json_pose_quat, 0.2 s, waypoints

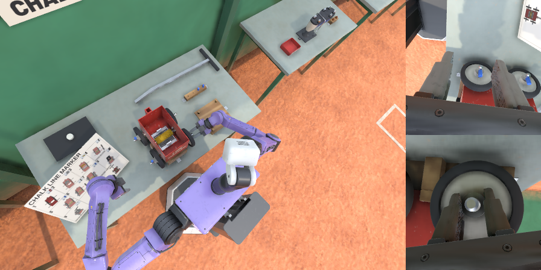R 355 -180 80, 22 78 -58, -96 9 -26, 29. L 347 286 261, -2 -25 -97, 100 -8 0, 52. Base. Camera 128 198 1321, 13 -33 -93, -68 -71 15
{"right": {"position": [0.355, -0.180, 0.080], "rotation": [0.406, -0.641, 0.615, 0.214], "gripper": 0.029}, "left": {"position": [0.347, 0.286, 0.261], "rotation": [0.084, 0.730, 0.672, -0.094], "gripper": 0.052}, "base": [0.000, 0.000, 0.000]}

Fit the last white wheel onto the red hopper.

{"right": {"position": [0.355, -0.172, 0.081], "rotation": [0.407, -0.641, 0.615, 0.214], "gripper": 0.020}}
